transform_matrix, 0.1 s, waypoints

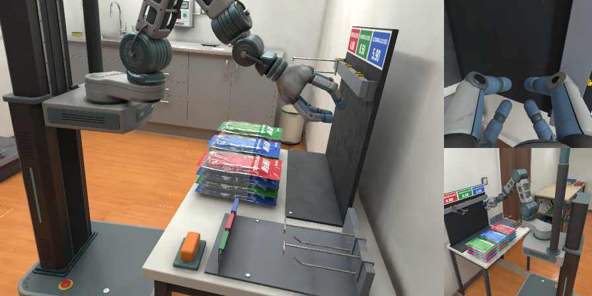R 733 -173 291, 87 -9 -48, 27 -72 64, 37, tips 0 -28 157, 28 0 158, 0 28 157, -28 0 157. Base. Camera 525 -979 489, -8 92 -38, 99 11 7
matrix: 0.405 0.269 0.874 0.733 0.684 -0.723 -0.094 -0.173 0.606 0.636 -0.477 0.291; gripper: 0.037; thumb: 0.000 -0.028 0.157; index: 0.028 0.000 0.158; middle: 0.000 0.028 0.157; ring: -0.028 0.000 0.157
base: 0.000 0.000 0.000

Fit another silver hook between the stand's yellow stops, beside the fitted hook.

matrix: 0.404 0.272 0.873 0.734 0.689 -0.718 -0.096 -0.201 0.602 0.640 -0.478 0.275; thumb: 0.000 -0.029 0.157; index: 0.028 0.000 0.157
